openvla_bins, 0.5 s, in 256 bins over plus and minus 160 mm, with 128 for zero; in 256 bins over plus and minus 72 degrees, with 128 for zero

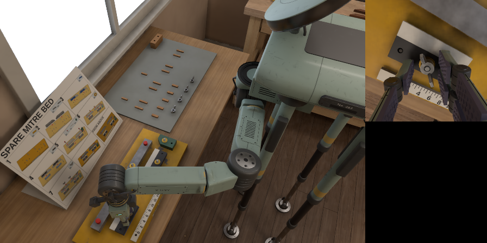R -184 306 962, -1 62 79, -9 -78 61, 32. Base. Camera 1007, 1 -61 -79

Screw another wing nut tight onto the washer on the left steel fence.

134 93 117 128 127 126 68 128 128 128
